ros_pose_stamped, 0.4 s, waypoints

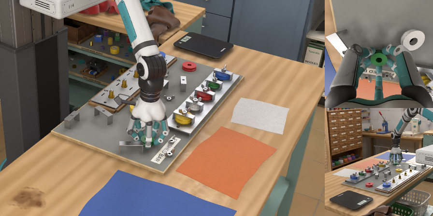R 666 -255 29, 0 0 -100, 56 83 0, 39, tips 0 -28 147, 26 -8 147, 16 22 147, -16 22 147, -25 -8 147. Camera 1429 -1388 997, -45 72 -53, 82 57 7
pose: {position: {x: 0.6659, y: -0.2546, z: 0.0286}, orientation: {x: 0.292, y: 0.956, z: 0.000, w: 0.001}}
gripper: {position: 0.0393}
thumb: {thumb_x: 0.0000, thumb_y: -0.0280, thumb_z: 0.1472}
index: {index_x: 0.0260, index_y: -0.0085, index_z: 0.1472}
middle: {middle_x: 0.0161, middle_y: 0.0221, middle_z: 0.1473}
ring: {ring_x: -0.0162, ring_y: 0.0224, ring_z: 0.1471}
little: {little_x: -0.0253, little_y: -0.0080, little_z: 0.1472}

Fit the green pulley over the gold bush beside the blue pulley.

pose: {position: {x: 0.6656, y: -0.2544, z: 0.0283}, orientation: {x: 0.292, y: 0.956, z: 0.001, w: 0.001}}
gripper: {position: 0.0212}
thumb: {thumb_x: 0.0000, thumb_y: -0.0151, thumb_z: 0.1412}
index: {index_x: 0.0118, index_y: -0.0035, index_z: 0.1392}
middle: {middle_x: 0.0070, middle_y: 0.0100, middle_z: 0.1392}
ring: {ring_x: -0.0059, ring_y: 0.0082, ring_z: 0.1388}
little: {little_x: -0.0110, little_y: -0.0036, little_z: 0.1393}
